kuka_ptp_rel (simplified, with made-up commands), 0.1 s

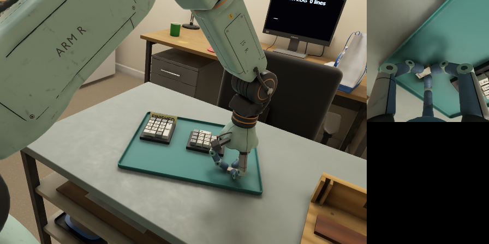R joints 109 48 94 15 43 -70, -218 -518 10, 0 0 -100, 64 -77 0, 16, tips 0 -18 133, 13 7 132, -14 9 133. Torso joints 191. Base. Camera -318 62 468, 35 -79 -50, -88 -46 12

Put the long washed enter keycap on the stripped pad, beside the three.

PTP_REL {A1 0.09, A2 -0.47, A3 0.05, A4 -0.12, A5 0.41, A6 0.07}
GRIP(14.4)
